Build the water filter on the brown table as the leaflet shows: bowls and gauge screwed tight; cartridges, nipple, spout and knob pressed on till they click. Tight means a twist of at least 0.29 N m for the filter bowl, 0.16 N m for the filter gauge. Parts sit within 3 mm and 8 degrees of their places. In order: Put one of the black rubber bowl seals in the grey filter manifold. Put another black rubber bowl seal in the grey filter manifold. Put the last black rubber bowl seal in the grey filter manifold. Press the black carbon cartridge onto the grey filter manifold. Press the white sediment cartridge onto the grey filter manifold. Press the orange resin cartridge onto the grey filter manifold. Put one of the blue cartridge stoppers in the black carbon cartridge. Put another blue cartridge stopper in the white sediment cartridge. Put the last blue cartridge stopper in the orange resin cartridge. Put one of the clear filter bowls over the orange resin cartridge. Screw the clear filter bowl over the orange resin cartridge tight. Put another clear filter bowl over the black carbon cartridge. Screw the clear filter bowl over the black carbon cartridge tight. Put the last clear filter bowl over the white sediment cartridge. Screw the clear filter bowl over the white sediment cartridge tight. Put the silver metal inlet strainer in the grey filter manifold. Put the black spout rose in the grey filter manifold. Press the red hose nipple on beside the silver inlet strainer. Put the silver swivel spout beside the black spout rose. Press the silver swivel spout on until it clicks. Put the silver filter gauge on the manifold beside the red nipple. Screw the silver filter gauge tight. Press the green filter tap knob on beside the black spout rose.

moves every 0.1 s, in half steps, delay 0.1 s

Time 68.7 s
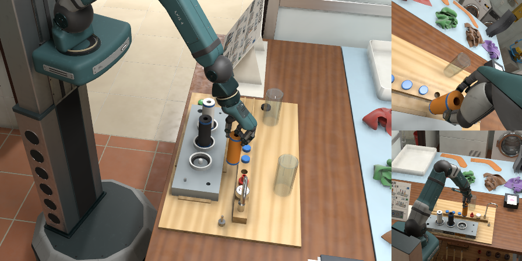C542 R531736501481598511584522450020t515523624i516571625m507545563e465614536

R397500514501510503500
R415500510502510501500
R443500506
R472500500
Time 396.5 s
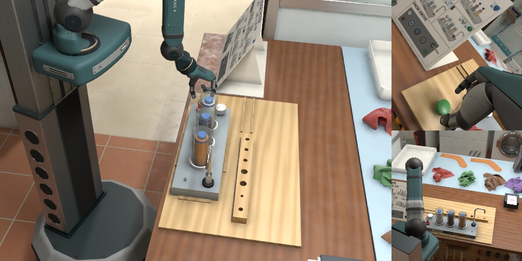C542 R512762587500600500599500516032t515515625i515580625m506544575e479622578

R500538500t500504500i500495500
R500522500500500500500t500504500i500495500
R498508499t500504500i500495500
Rt500505500i500495500
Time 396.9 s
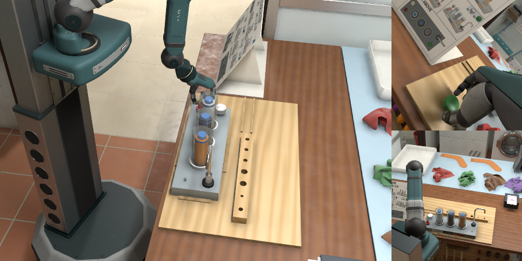C542 R512770587500600500599500516023t515521625i515573625m506544575e484629579

Rt500505500i500495500
R500500500t500505500i500495500
Rt500501500i500497500
Rt500506498i500494498m500500499
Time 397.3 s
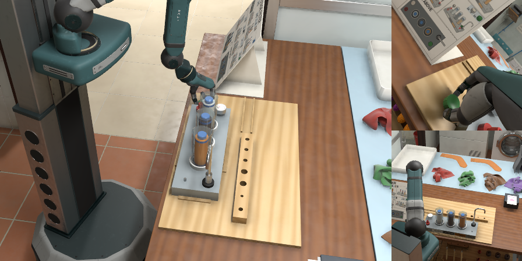C542 R512770587500600500599500516017t515525625i515569626m506544575e484629579

Rt501512497i502489497m500500497
Rt501517495i502485495
Ri502485496m500500497
R500496500m500500497
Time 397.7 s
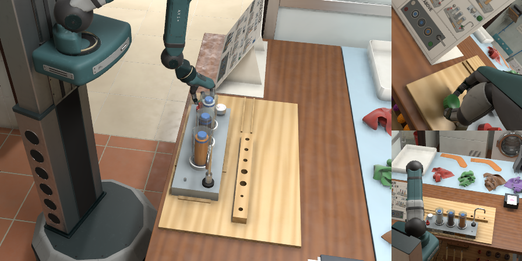C542 R512770587500600500599500516014t515526624i516567625m506544572e484629579

R500476500m500500497
R500450500m500500497
R500422500
R500402500m500500497
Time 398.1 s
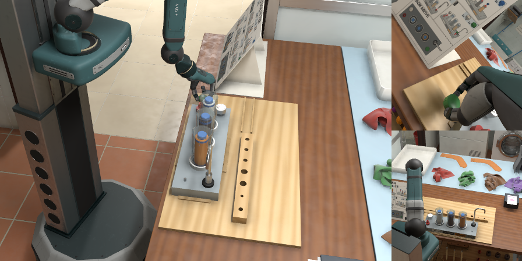C542 R512763587500600500599500516014t515527624i515568625m506544568e481624578

R500392500
R499390497m500500497
R502390489500504500500
R504396477500508500500m500501497
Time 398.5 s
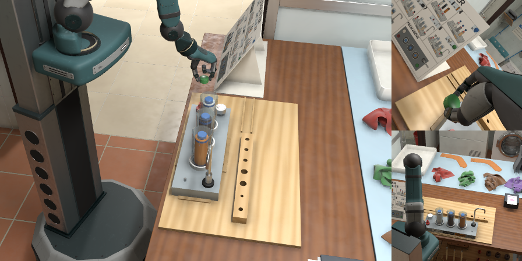C542 R512740587500600500599500516014t515527624i515568625m506544565e462605575

R510414448499514502500
R514438420499522502500
R521462401499528502500
R523480390500530500500
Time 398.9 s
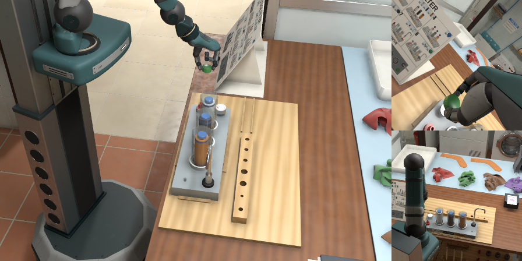C542 R514724575500600500600500504015t515527624i515568625m506545563e444595569

R521490385500530500500
R518494383500530500500
R511498379498530499500
R505498377497528501500
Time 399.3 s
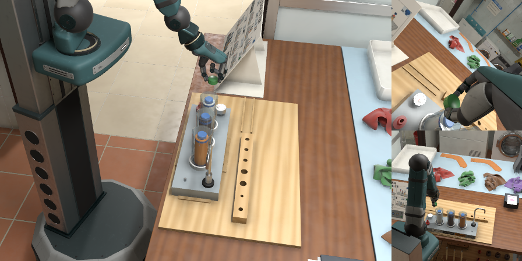C542 R518722553500600501598500482015t515527624i515568625m506545563e443594563

R495498379497528501500
R486498381498530499500
R475498381498530499500
R467496383497528501500
